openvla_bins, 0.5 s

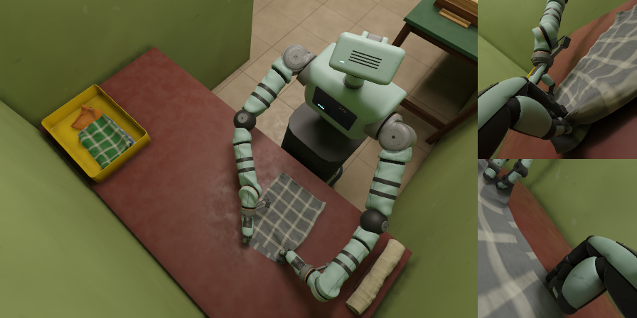R 33 327 1132, -7 74 67, -12 66 -74, 0, tips 18 37 68, 14 41 105, 5 37 62. L 177 368 1085, -29 14 95, 67 74 9, 0, tips 13 -29 106, 20 -41 105, 2 -40 106. Base. Camera 1178, 1 -40 -91

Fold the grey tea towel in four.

121 120 132 128 128 128 0 128 128 128 128 127 128 128 128 128 128 128 128 128 128 128 2 128 128 128 128 128 128 128 128 128 128 128 128
